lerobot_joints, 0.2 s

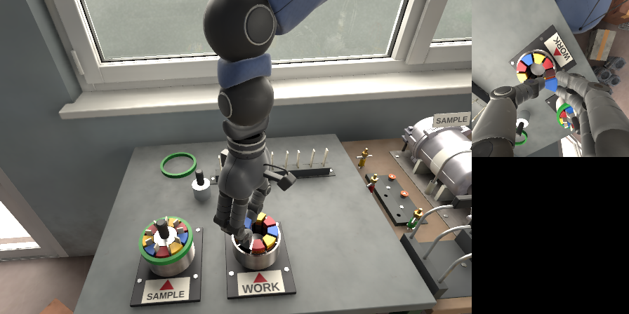R joints 96 27 -119 122 -63 -8 69, 571 -74 149, -2 3 -100, -37 93 3, 15, tips 0 -19 176, 15 19 178, -15 19 178. Torso joints 836. Base. Camera 281 110 593, 67 -39 -63, -53 -85 -4
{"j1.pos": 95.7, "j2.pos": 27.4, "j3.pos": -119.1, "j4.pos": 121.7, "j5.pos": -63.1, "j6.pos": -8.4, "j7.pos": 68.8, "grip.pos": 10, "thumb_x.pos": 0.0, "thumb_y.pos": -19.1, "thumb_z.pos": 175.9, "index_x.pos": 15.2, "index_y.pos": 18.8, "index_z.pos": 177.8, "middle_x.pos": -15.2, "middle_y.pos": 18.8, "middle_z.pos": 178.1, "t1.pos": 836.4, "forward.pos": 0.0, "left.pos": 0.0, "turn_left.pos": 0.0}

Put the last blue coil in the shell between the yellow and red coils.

{"j1.pos": 94.1, "j2.pos": 27.0, "j3.pos": -120.0, "j4.pos": 120.6, "j5.pos": -62.1, "j6.pos": -9.9, "j7.pos": 67.8, "grip.pos": 0, "thumb_x.pos": 0.0, "thumb_y.pos": -5.1, "thumb_z.pos": 170.2, "index_x.pos": 15.2, "index_y.pos": 7.9, "index_z.pos": 174.2, "middle_x.pos": -15.2, "middle_y.pos": 7.3, "middle_z.pos": 174.2, "t1.pos": 842.6, "forward.pos": 0.0, "left.pos": 0.0, "turn_left.pos": 0.0}
